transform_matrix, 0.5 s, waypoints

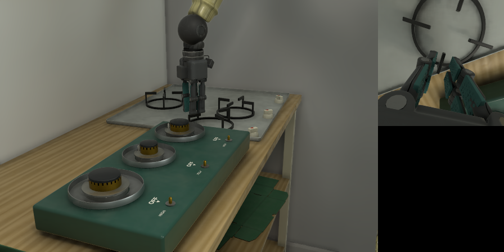R 688 -299 78, -1 0 -100, -59 81 0, 25. Camera 545 884 417, 13 -94 -32, -99 -13 -1
matrix: -0.806 -0.592 -0.006 0.688 -0.592 0.806 0.001 -0.299 0.004 0.004 -1.000 0.078; gripper: 0.025

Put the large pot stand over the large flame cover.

matrix: -0.806 -0.592 -0.003 0.687 -0.592 0.806 0.002 -0.299 0.002 0.003 -1.000 0.060
